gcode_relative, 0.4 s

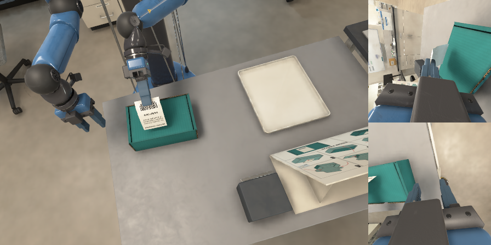R 478 -215 133, 14 14 -98, -1 -99 -14, 47. L 477 -25 197, 85 -1 -53, -53 1 -85, 0. Base. Camera 862 73 805, -43 0 -90, 19 98 -10

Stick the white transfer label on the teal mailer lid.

T2 G91 G1 X3.1 Y-0.4 Z-6.3 A0.0 B0.0 C-0.5 S0.0
